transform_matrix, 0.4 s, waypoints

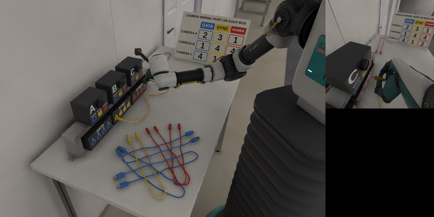R 376 -596 118, 38 -34 -86, -68 -74 0, 2, tips 17 34 106, 18 57 109, 7 45 63, -10 43 56, -22 42 51. Base. Camera 621 358 722, -26 -74 -62, -95 32 1
matrix: 0.633 -0.677 0.377 0.376 -0.582 -0.736 -0.344 -0.596 0.510 -0.001 -0.860 0.118; gripper: 0.002; thumb: 0.017 0.034 0.106; index: 0.018 0.057 0.109; middle: 0.007 0.045 0.063; ring: -0.010 0.043 0.056; little: -0.022 0.042 0.051
base: 0.000 0.000 0.000

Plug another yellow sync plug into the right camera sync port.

matrix: 0.605 -0.701 0.378 0.381 -0.595 -0.714 -0.369 -0.601 0.529 -0.002 -0.849 0.119; gripper: 0.000; thumb: 0.018 0.040 0.104; index: 0.019 0.051 0.106; little: -0.021 0.042 0.051
